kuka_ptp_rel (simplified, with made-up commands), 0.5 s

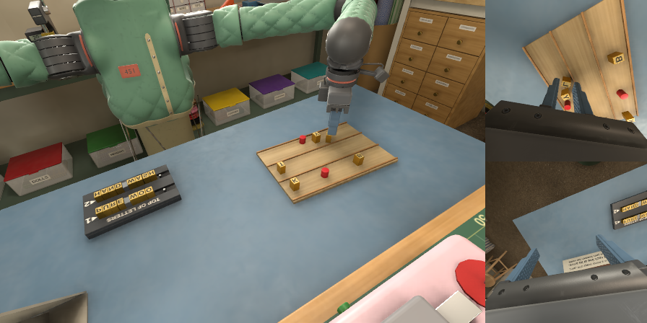R joints 113 67 -84 111 -71 112 -132, 632 -408 274, 0 0 -100, 0 100 0, 110. L joints 99 70 -92 114 96 -96 -83, 678 421 55, -1 1 -100, 80 -60 -2, 26. Torso joints 454. Camera 1119 37 442, -72 22 -66, 36 93 -8

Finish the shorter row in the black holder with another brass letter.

L: PTP_REL {A1 -1.71, A2 0.28, A3 -0.41, A4 0.57, A5 -1.69, A6 1.74, A7 0.65}
